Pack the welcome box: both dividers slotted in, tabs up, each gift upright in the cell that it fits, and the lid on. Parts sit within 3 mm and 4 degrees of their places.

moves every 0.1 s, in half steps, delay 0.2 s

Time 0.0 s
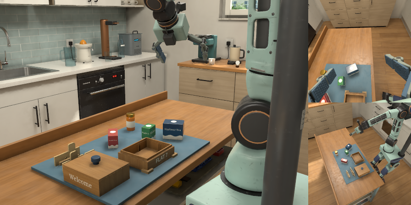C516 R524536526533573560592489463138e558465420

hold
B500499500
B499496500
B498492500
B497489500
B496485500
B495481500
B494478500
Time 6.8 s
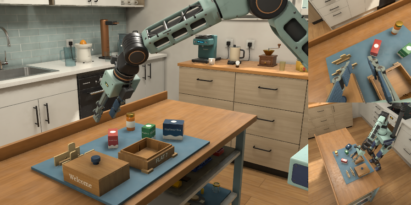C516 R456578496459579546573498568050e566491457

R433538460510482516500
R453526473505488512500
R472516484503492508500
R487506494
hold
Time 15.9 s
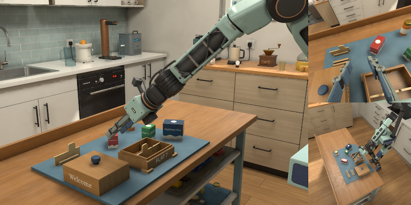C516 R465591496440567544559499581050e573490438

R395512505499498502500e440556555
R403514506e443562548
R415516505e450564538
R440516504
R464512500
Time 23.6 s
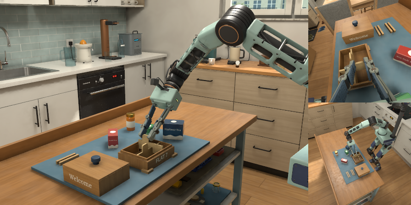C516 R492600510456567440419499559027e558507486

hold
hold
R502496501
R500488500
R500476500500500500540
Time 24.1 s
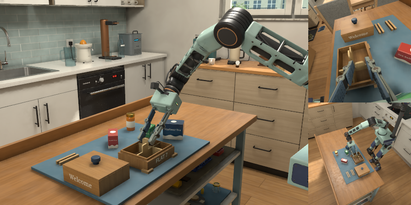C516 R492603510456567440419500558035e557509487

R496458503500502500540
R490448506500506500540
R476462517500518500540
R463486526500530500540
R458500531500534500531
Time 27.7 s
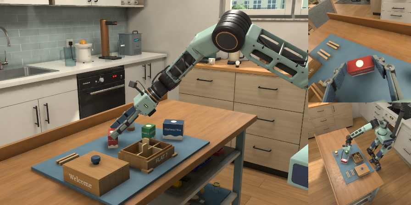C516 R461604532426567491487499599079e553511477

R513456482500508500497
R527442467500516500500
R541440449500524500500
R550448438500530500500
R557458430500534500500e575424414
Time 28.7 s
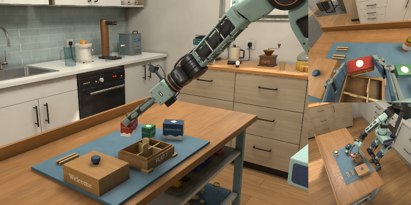C516 R480583508428566522529499596078e578483449

R552508439500532500500e547512405
R544514446500528500500
R531516459500520500500
R518512477500512500500
R509508491500506500500
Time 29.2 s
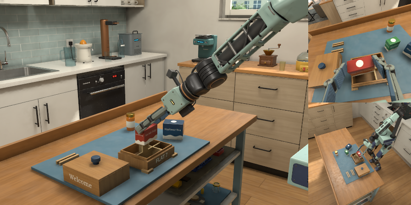C516 R495585491438567541555500583078e592482424

hold
hold
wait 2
R500510500
R502524501
R502544501
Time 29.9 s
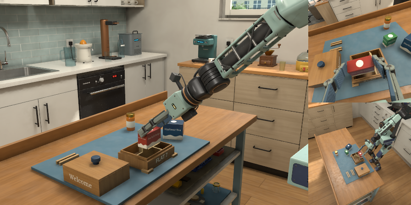C516 R497586489440567544558500581078e594484419

R500554500
R500550500
R500540500
R502528501
R501520498
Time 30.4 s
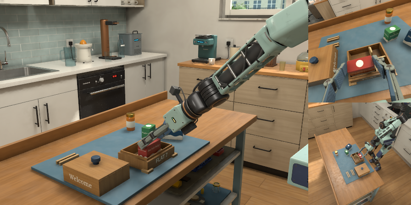C516 R496598489440567544558500581078e586494411

R501510498
hold
hold
hold
hold
hold
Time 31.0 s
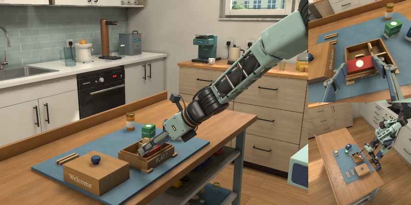C516 R497602489440567544558500581078e583499409

R500498500
hold
hold
hold
R500500500500500500506
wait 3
R500494500
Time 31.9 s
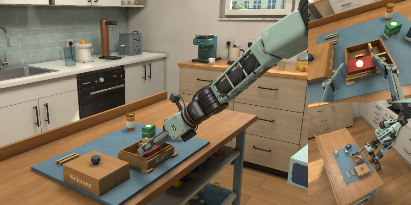C516 R497602489440567544558500581084e583499409

R500482500
R499468511500498500490
R499458529500496500500
R500460555500494500500
R500474582499492497500
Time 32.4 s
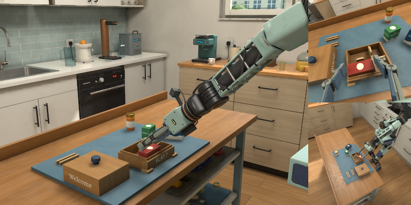C516 R496597491439567543558500582081e585495412

R500488600499490497500
R500494605498490499500
R499496602498490499500
R499498602498490499500
R499500598498490499500
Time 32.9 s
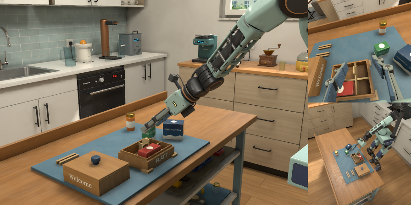C516 R497592513437568538551499586074e579487433

R501504589499492497500
R501506572501494498500
R500506547500496500500
R498504521500498500500
R500500509
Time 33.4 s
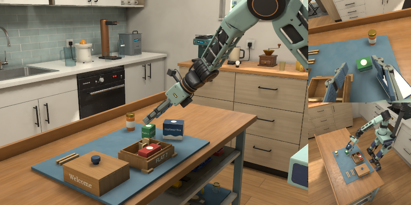C516 R497593539435569532544499590074e570488454

hold
hold
hold
R497510501
R492520503
R491530505
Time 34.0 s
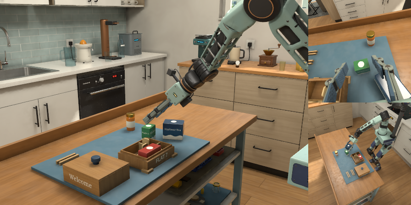C516 R497593541435569531543499590074e568489457

R493534505
R496534503
R499526502
R500512500
hold
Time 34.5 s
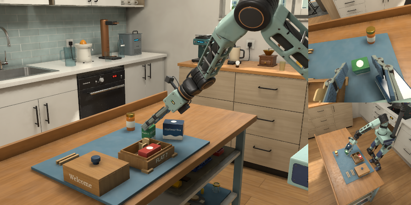C516 R495601542435569531543499590074e562495457

R501500498
R500500500500500500475
hold
R500500500
hold
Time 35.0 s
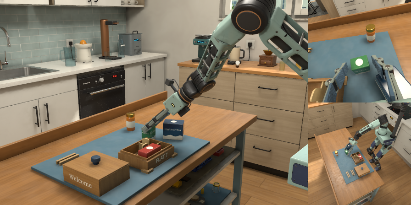C516 R495603542435569532543499590074e561497457

hold
hold
R500498500
R500488500500498500497
R499474497500496500500
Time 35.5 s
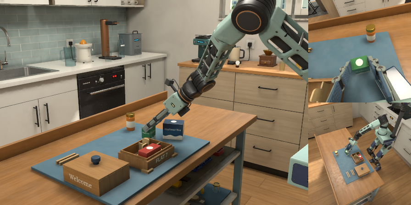C516 R495603542435569532543499590051e561497457

R500466491500488500500
R499462484500476500500
R501466480500468500500
R501472480500466500500
R498478477500464500500e506496525
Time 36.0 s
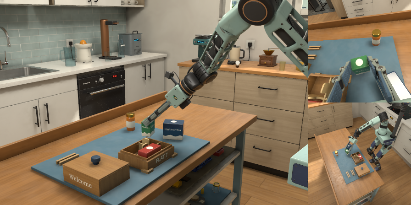C516 R495595539432569523531499595051e566491459

R499482475500462500500e501500525
R502484474498462499500e500500527
R501484476498464499500
R501486476500464500500
R501486476499464502500
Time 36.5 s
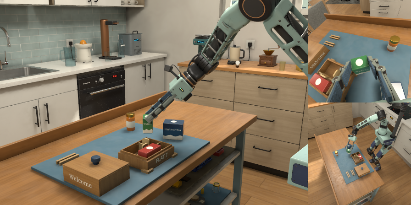C516 R495589533429570498497499600051e568489466

R500488478499464502500
R500490478500464500500
R500490478500464500500
R502490479500464500500
R502494479500464500500e484522523
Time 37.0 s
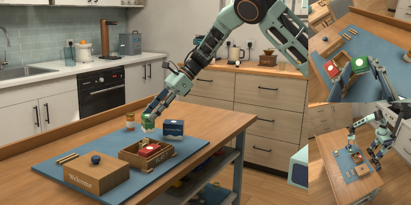C516 R495586526433570474463499593051e567491474

R501496476499462502500e482526523
R500496478500462500500
R502498479498464499500
R502500479498468499500
R502504483499472502500
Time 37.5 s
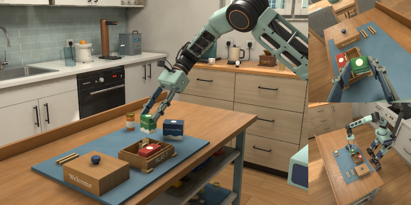C516 R495584520447570453433499574051e564497480

R500504487499480502500
R500504491500488500500
R500502496500494500500
R500500500
hold
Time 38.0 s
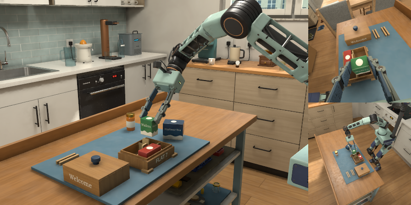C516 R495585516458570442419500559051e561502485

hold
hold
R500510500
R499524497502498501500
R499544497
R500556500
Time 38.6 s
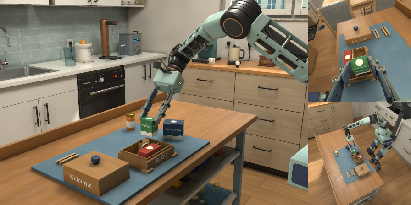C516 R495586516458570442419500559051e561502485

R499552502
R500540500e486522502
R500528500
R500520500
hold
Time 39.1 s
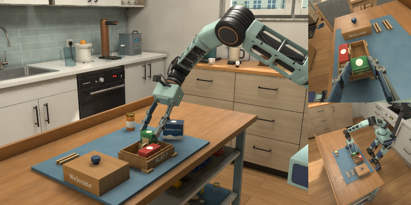C516 R495599516458570442418499558051e557508487

hold
hold
R500500500500500500506
hold
hold
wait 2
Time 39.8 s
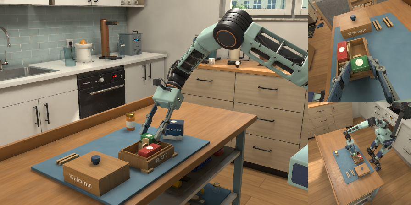C516 R495601516458570442418499558051e556510487

hold
hold
hold
R500494500
R500482500
R497466505500504500503
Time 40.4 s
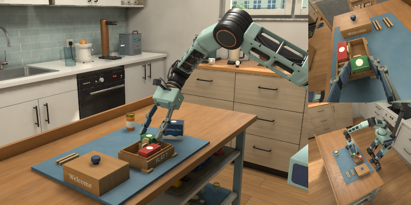C516 R495601516458570442418499558057e556510487

R494452517500510500500
R488454534500518500500
R481472553499528502500
R477488565497536501500
R478492567499538502500
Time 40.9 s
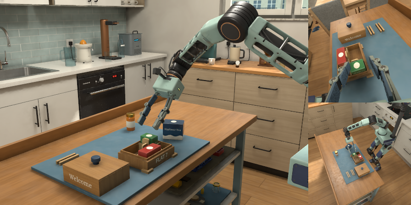C516 R493591521452570447425499566060e559505487

R476492566499536502500e500502504
R477494565499536502500
R476498566500538500500
R479496565500538500500
R477498565501538503500
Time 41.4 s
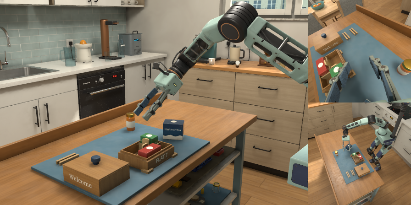C516 R487589540436569466452499588060e560505490

R476500566501536503500
R479500565500536500500
R478502567500538500500
R478502563501536503500
R480504559501532503500
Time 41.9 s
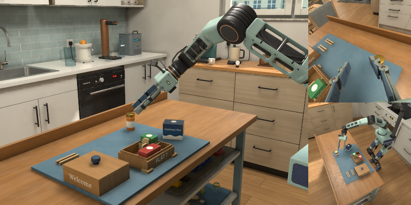C516 R481588558428568489485500599060e560506491

R485506548502526501500e487516494
R490506531502518501500
R493502514502510501500
hold
hold
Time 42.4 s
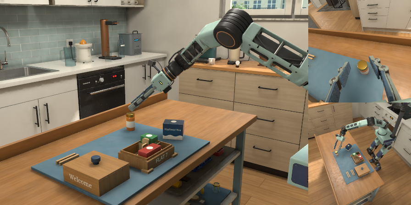C516 R477590571426567507509500600060e557510490

hold
R496510500
R491520500
R491532500
R491536500
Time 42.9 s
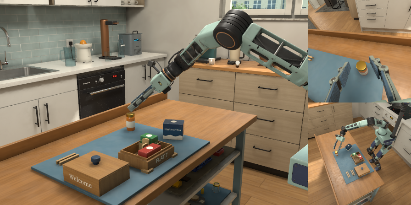C516 R476591571426567508510499599060e557510490

R496532500
R497524501
R500512500
hold
hold
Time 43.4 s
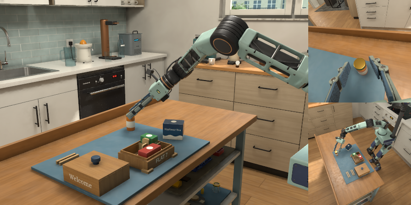C516 R475599572426567508510499599060e555515492

R500500500500500500472
hold
hold
hold
hold
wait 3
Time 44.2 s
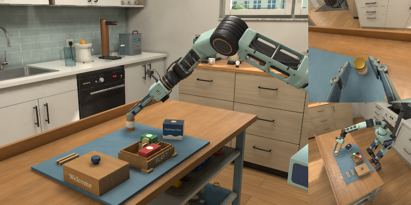C516 R475599572426567508510499599052e555515492

R500498500
R500490500
R502476496500500500495
R506456487500498500500
R513444473
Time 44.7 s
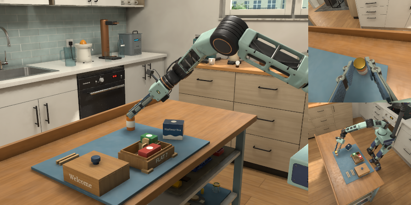C516 R475599572426567508510499599035e555515492

R528450447500494500500
R538466423500490500500
R542472414500490500500e528444442
R543476412498490499500e532448444
R544480410498488499500e537448451
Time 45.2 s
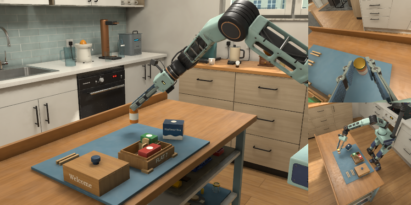C516 R480587560426567505506499600035e560502483

R545480413498488499500e542448456
R545482413498488499500
R547484409498488499500
R546486411500490500500
R544488410500488500500e562456464
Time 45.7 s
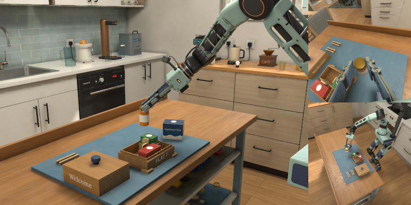C516 R492581536426567498497499600035e571487469

R544492410499488497500e562460468
R542498414499488497500e562464477
R535518433500492500500
R524540456498494499500
R508542479498496499500
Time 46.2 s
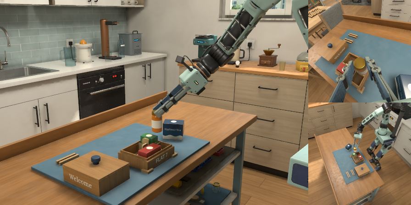C516 R504578511426567491487499599035e589475459

R503530495
R502514501
hold
hold
hold
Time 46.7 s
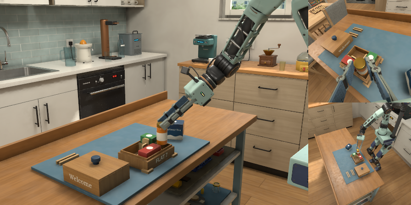C516 R507587505427567489484499599035e586476459

hold
R499506502
R501516503502500501500
R501530503
R502538501
R500536500
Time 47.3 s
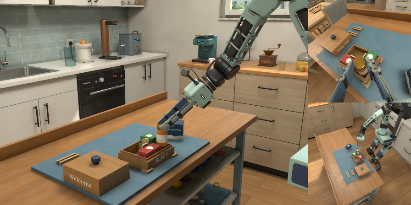C516 R507589506427567489484498599035e584477459

R500528500
R501520498
R500514500e482514496
R502508501
R500502500
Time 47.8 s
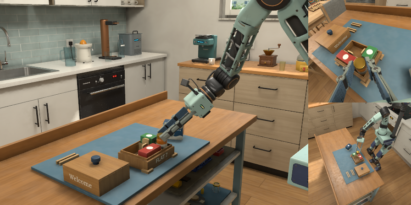C516 R507597506427567489484499599035e576483460

hold
hold
R500502500500500500510
R500502500500500500507
hold
hold
